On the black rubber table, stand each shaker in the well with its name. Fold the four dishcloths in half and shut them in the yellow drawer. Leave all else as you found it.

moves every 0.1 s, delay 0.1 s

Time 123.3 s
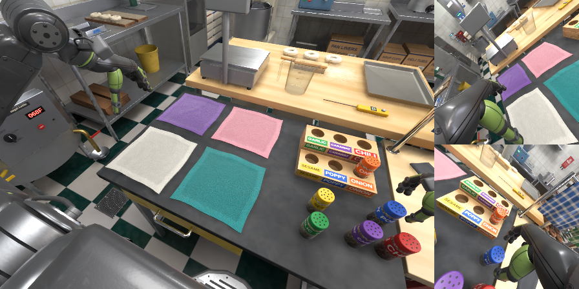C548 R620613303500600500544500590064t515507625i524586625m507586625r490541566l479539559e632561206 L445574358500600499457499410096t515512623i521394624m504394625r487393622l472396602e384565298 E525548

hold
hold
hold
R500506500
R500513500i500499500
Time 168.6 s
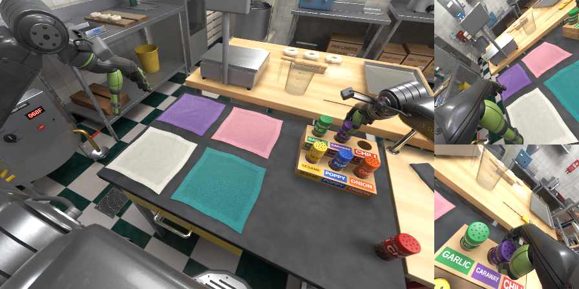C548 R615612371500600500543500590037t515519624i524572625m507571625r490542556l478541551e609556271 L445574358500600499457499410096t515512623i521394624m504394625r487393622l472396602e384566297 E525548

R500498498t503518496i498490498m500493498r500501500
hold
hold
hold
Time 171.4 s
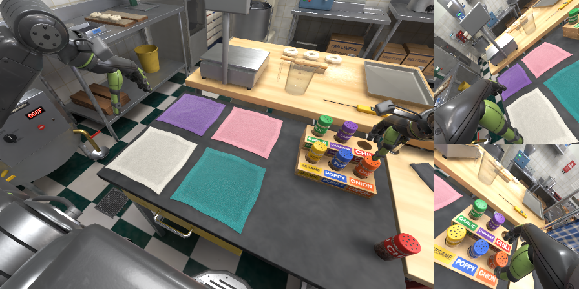C548 R614602337500600501543499590061t515509625i524585626m507585625r490540566l479539560e628549240 L445574358500600499457499410096t515512623i521394624m504394625r487393622l472396602e384566297 E525548

R500501460
R500501460t500499500i500501500
R500502461
R500502462
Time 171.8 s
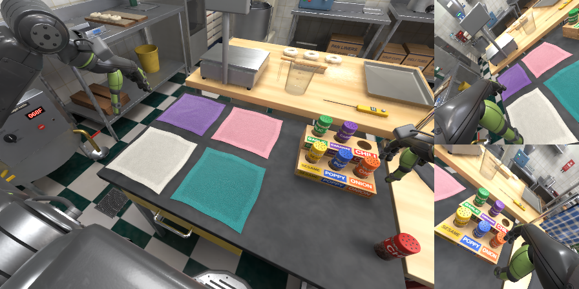C548 R614603320500600501543499590062t515508625i524585626m507585625r490540566l479539560e632550225 L445574358500600499457499410096t515512623i521394624m504394625r487393622l472396602e384566297 E525548

R499502461
R499501461m500501500
R500501461
R500502461
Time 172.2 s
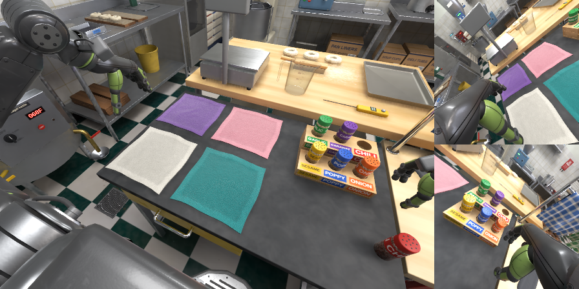C548 R614603304500600501543499590063t515508625i524585626m507586625r490540566l479539560e632552209 L445574358500600499457499410096t515512623i521394624m504394625r487393622l472396602e384565298 E525548

R499502461
R499502462t500499500i500501500
R500504466
R500508473
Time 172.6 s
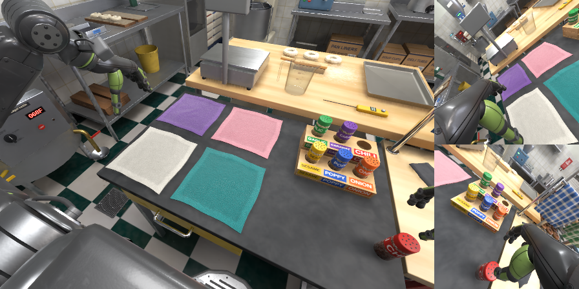C548 R614605288500600500543499590063t515508625i524586626m507586625r490540566l479539560e629554192 L445574358500600499457499410096t515512623i521394624m504394625r487393622l472396602e384565298 E525548

R500514483
R500519492
R500519498
R500516500
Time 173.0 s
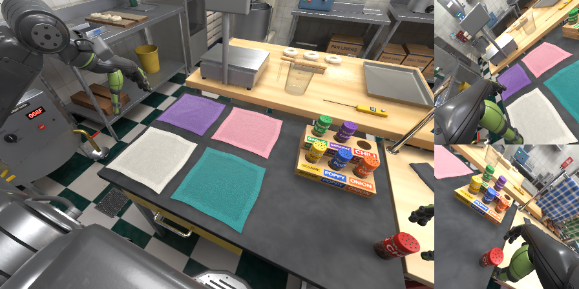C548 R614612283500600500543500590064t515507625i524586626m507586625r490540566l479539560e628555188 L445574358500600499457499410096t515512623i521394624m504394625r487393622l472396602e384565298 E525548

R500509500
hold
R500499499
hold
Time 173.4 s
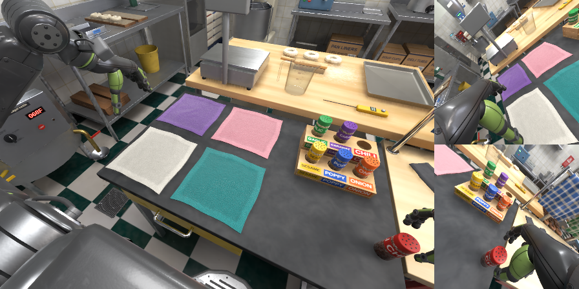C548 R614615283500600500543500590064t515507625i524586626m507586625r490540566l479539560e628555188 L445574358500600499457499410096t515512623i521394624m504394625r487393622l472396602e384565298 E525548

hold
hold
R500499500
R500499501
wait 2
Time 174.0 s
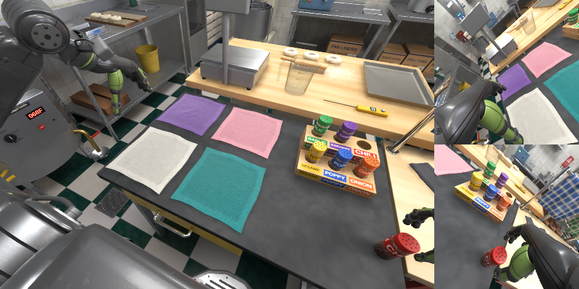C548 R614615284500600500543500590064t515507625i524586626m507586625r490540566l479539560e628555189 L445574358500600499457499410096t515512623i521394624m504394625r487393622l472396602e384565298 E525548

R500501499
R500507499
R501514499
R501517498t500505500i500498500m499497500l500500499
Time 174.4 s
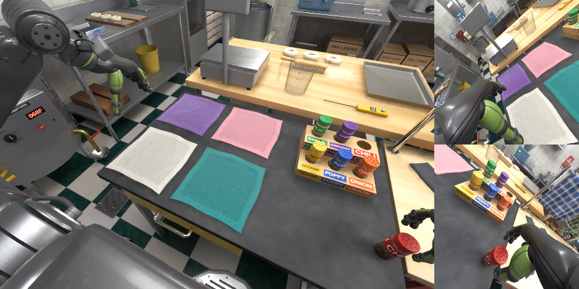C548 R614618284500600500543500590064t515507625i524586626m507586625r490540566l479539560e628555189 L445574358500600499457499410096t515512623i521394624m504394625r487393622l472396602e384565298 E525548

R501517499500501500500t500502500m500499500l501500500
R500515499t500505500m500497500l500500499
R500512499t500499500m500501500l501500500
R500507499m500501500
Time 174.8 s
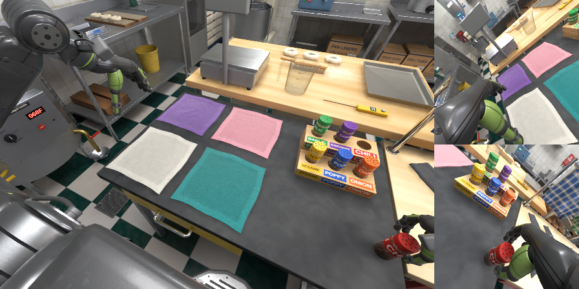C548 R615625283500600500544500590058t515511625i524584626m506584625r490540566l479539559e628556190 L445574358500600499457499410096t515512623i521394624m504394625r487393622l472396602e384565298 E525548

Rm500501500
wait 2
Rt500504500i500496500m500495500
hold
Rt500505500i500495500m500495500
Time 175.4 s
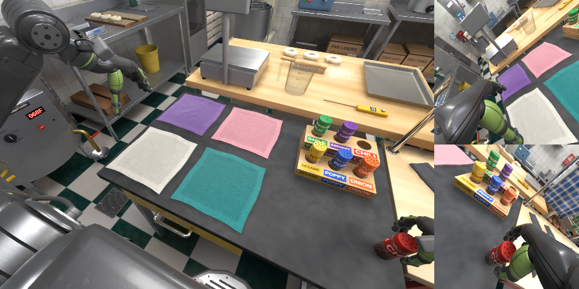C548 R615625283500600500544500590056t515511625i524582626m506582625r490540566l479539559e629556191 L445574358500600499457499410096t515512623i521394624m504394625r487393622l472396602e384565298 E525548

Rt500504500i500495500m500495500
Rt500504500i500495500m500495500
Rt500504500i500494500m500495500
Rt500504500i500494500m500495500
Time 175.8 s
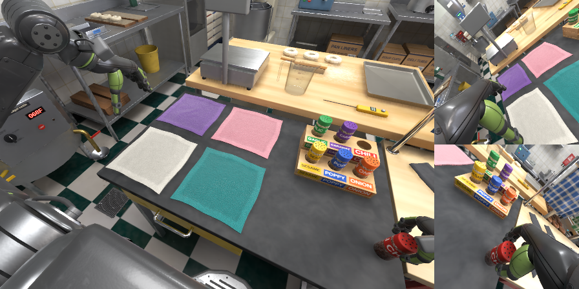C548 R615625283500600500544500590045t515516625i524576626m506576625r490540566l479539559e629556191 L445574358500600499457499410096t515512623i521394624m504394625r487393622l472396602e384565298 E525548

Rt500504500i500494500m500495500
Rt499500500i500499500m500495500
Rt500503499i500497499m500499499
Rt501511498i499494499m500497499r500500499l500500499
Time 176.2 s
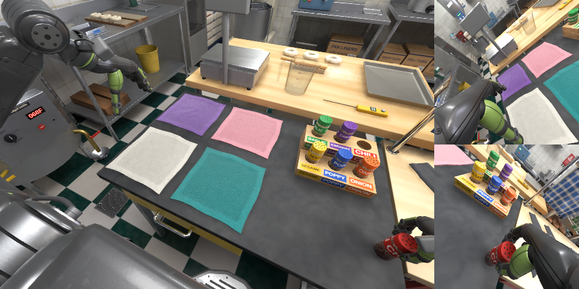C548 R615625283500600500544500590040t515517625i524572626m506571625r490540566l479539559e629556191 L445574358500600499457499410096t515512623i521394624m504394625r487393622l472396602e384565298 E525548

Rt501518497i499492498m500495498r500500497l500500497
Rt501519496i499491498m500493498
Ri499490498m500492498r500500497l501500497
Rr500500497
Rl501501498
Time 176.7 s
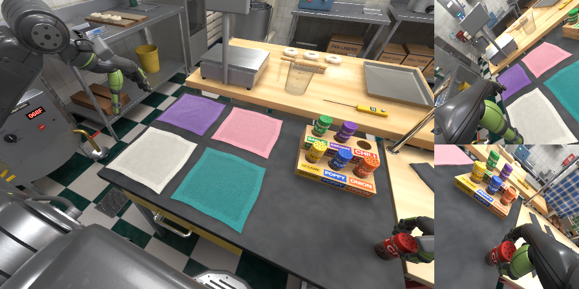C548 R615625283500600500544500590037t515519624i524572626m507571625r490540562l479539556e629556191 L445574358500600499457499410096t515512623i521394624m504394625r487393622l472396602e384565298 E525548

Rt502518497r500500497l500500498
R500493500
R500482500r500501497l500500498
R500470503
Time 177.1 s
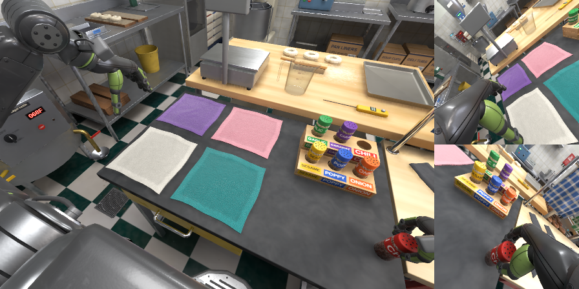C548 R615624284500600500544500590037t515519624i524572626m507571625r491540559l479539554e628556190 L445574358500600499457499410096t515512623i521394624m504394625r487393622l472396602e384565298 E525548

R501463507
R503461512i498489498m499491497r499501499l500501499
R504461517
R504462521e506490520 Le500499500
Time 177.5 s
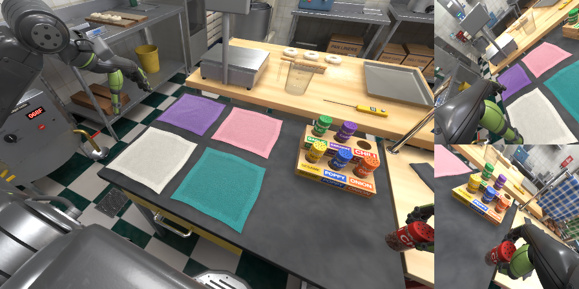C548 R616608288500600500544500590037t515519625i524571626m506571625r490541557l479540552e629554193 L445574358500600499457499410096t515512623i521394624m504394625r487393622l472396602e384565298 E525548

R505464523t503518496m500492498r500501499l500501499e505487523
R507471527
R508482532
R508491537
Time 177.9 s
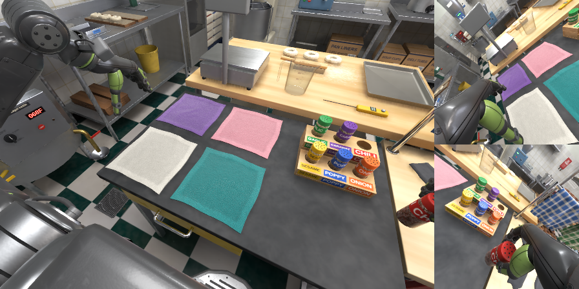C548 R618595299500600500544500590037t516519625i524571626m506571625r490542556l478541551e632549205 L445574358500600499457499410096t515512623i521394624m504394625r487393622l472396602e384565298 E525548

R509497540
R510498542
R510498542
R509499541
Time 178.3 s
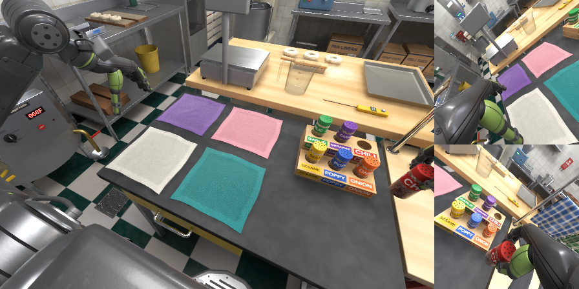C548 R622594317500600499544501590037t516519625i524571626m506571625r490542556l478541551e632547222 L445574358500600499457499410096t515512623i521394624m504394625r487393622l472396602e384565297 E525548

R509499541
R510498541
R510498541t500518496r500501499e489495539
R510498541
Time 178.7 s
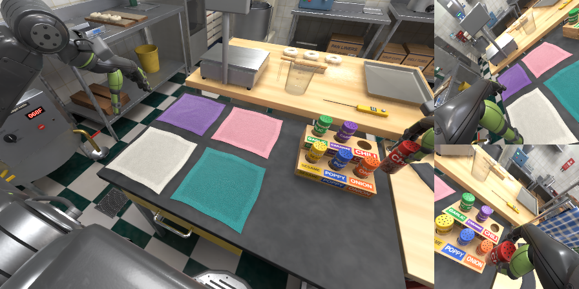C548 R626594335499600499544501590037t516519625i524571626m506571625r490542556l478541551e628546239 L445574358500600499457499410096t515512623i521394624m504394625r487393622l472396602e384565297 E525548

R511498541501500499500
R510499540
R509499538
R508502532
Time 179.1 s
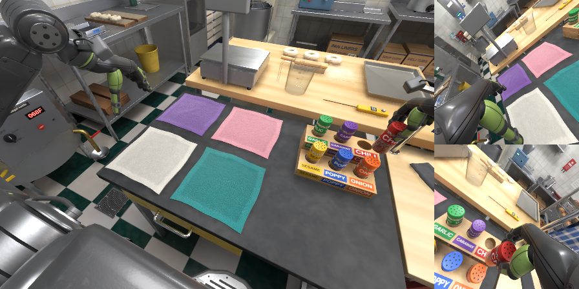C548 R630593353500600499543501590037t515519624i524571626m506571625r490543556l478541551e620546256 L445574358500600499457499410096t515512623i521394624m504394625r487393622l472396602e384565297 E525548

R507506523
R505510514
R503513506
R502511501
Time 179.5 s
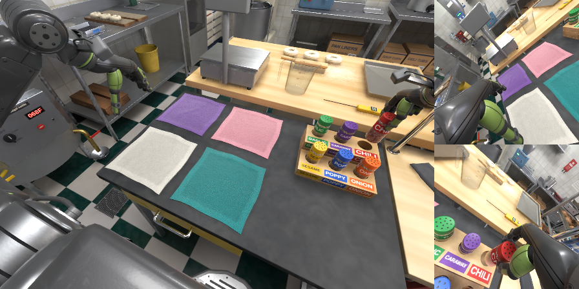C548 R632597362500600499543501590037t515519624i524571626m506571625r490543556l478541551e615549264 L445574358500600499457499410096t515512623i521394624m504394625r487393622l472396602e384566297 E525548

R501505499
hold
hold
hold
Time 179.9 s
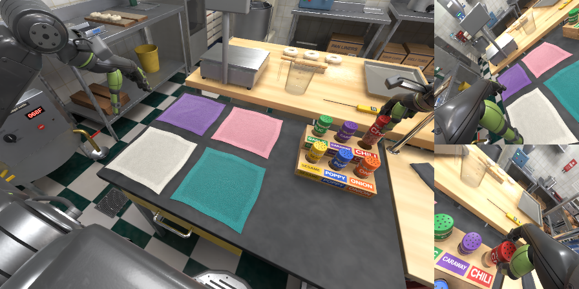C548 R632600363500600500543500590037t515519624i524571626m506571625r490543556l478541551e615550264 L445574358500600499457499410096t515512623i521394624m504394625r487393622l472396602e384566297 E525548

hold
hold
R501498497
hold
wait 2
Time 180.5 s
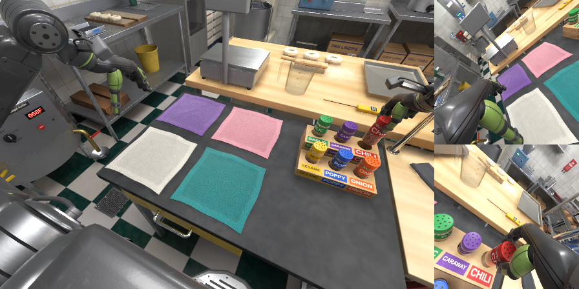C548 R632600363500600500543500590037t515519624i524571626m506571625r490543556l478541551e615550264 L445574358500600499457499410096t515512623i521394624m504394625r487393622l472396602e384565297 E525548

R500500499
R500502499
R500504499
R501505498501500500500
R501505498
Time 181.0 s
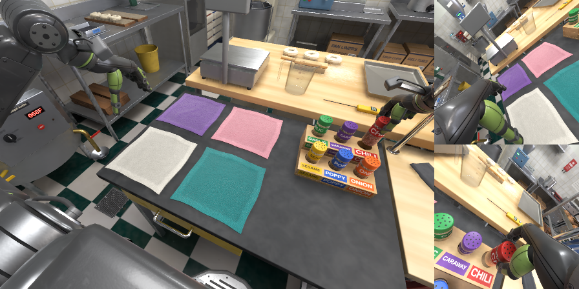C548 R632601363500600500543500590037t515519624i524571626m506571625r490543556l478541551e615551264 L445574358500600499457499410096t515512623i521394624m504394625r487393622l472396602e384565297 E525548

R501504498
R500504499
R500505499
R500505499
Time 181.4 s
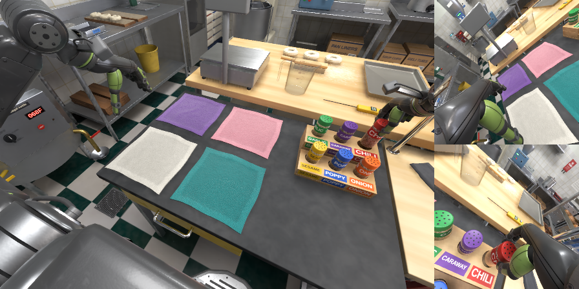C548 R632604363500600500543500590037t515519624i524571626m506571625r490543556l478541551e615552264 L445574358500600499457499410096t515512623i521394624m504394625r487393622l472396602e384565297 E525548

R500504498
R500503498t503518496m500492497
R501504498
R501504499
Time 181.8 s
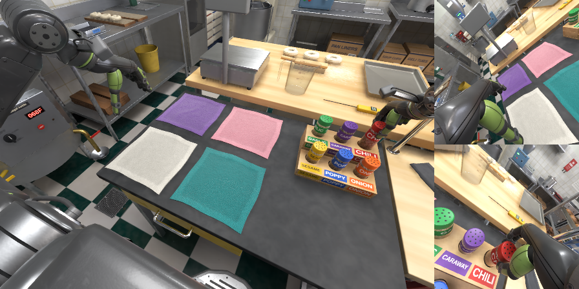C548 R632606363500600500543500590037t516519624i524571626m506571625r490543556l478541551e615554264 L445574358500600499457499410096t515512623i521394624m504394625r487393622l472396602e384565297 E525548

R500505499
R500505498
R500504498
R501504498
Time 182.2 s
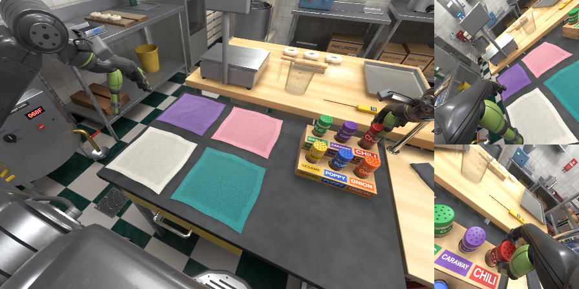C548 R632609363500600500543500590037t516519624i524571626m506570625r490543556l478541551e615555264 L445574358500600499457499410096t515512623i521394624m504394625r487393622l472396602e384565297 E525548

R500504499t500518496
R500504499
R500504499
R501504498
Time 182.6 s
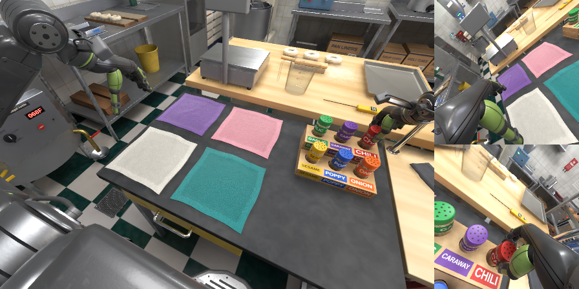C548 R632611363500600500543500590037t515519624i524571626m506570625r490543556l478541551e615556264 L445574358500600499457499410096t515512623i521394624m504394625r487393622l472396602e384565297 E525548

R501504498
R500505498
R500499499
hold
